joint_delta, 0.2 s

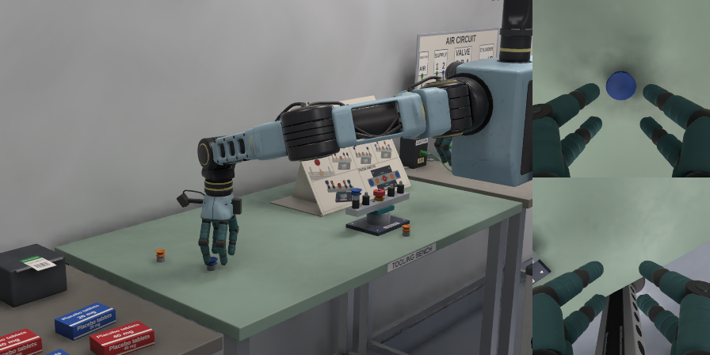R joints 115 86 -116 139 -89 88 -5, 324 -283 151, -1 0 -100, -53 -85 1, 32, tips 19 -24 131, 19 24 131, -19 23 131, -19 -23 131. L joints 78 71 -95 85 -93 73 -45, 477 434 40, 0 0 -100, 49 -87 1, 39, tips 18 27 131, 19 -28 131, -19 -27 131, -19 27 131. Torso joints 735. Base. Camera -649 1492 602, 66 -71 -25, -73 -68 0

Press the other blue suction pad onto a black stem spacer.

R500500500500500500500501t500500500i500500500m500500500r500500500 L486492496490498483499499t500501500i500500500m500501500r500499500 B500500500
